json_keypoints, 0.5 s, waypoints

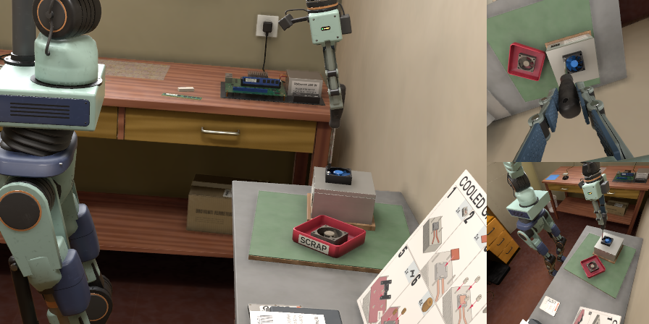R 592 -86 284, 25 -4 -97, 16 99 0, 30. Base. Camera 226 -1705 708, 11 94 -34, 99 -8 8
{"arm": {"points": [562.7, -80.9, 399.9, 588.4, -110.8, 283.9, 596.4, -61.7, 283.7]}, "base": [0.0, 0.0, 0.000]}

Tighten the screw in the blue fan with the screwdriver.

{"arm": {"points": [577.5, -116.2, 398.9, 603.2, -98.4, 282.6, 587.0, -86.6, 282.6]}}
